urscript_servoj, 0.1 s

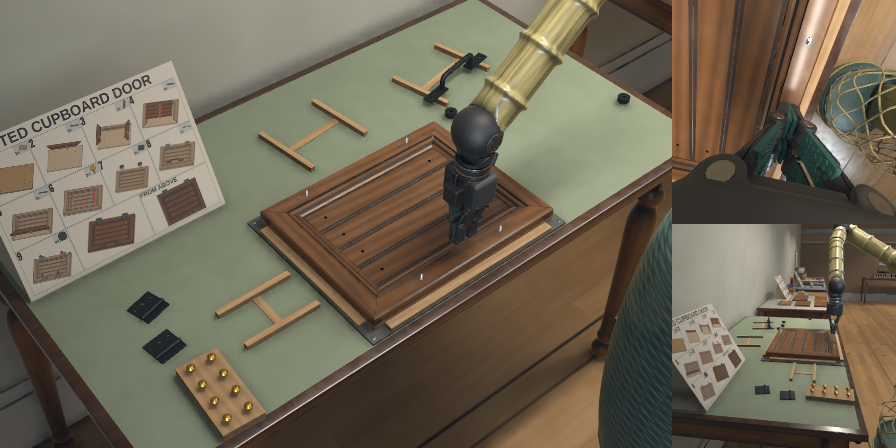R joints 130 34 36 130 -78 -49 0, 550 -144 94, 0 0 -100, -97 23 0, 0. Torso joints 608. Base. Camera -38 1002 1361, 43 -56 -70, -79 -62 1
servoj([2.2752, 0.5854, 0.6311, 2.2731, -1.3692, -0.8538, -0.0019])
rq_move(255)
set_torso([0.608])
set_base([0.000, 0.000, 0.0000])

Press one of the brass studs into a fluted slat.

servoj([2.2759, 0.5855, 0.6315, 2.2721, -1.3673, -0.8547, -0.0036])
rq_move(254)
set_base([0.000, 0.000, 0.0041])
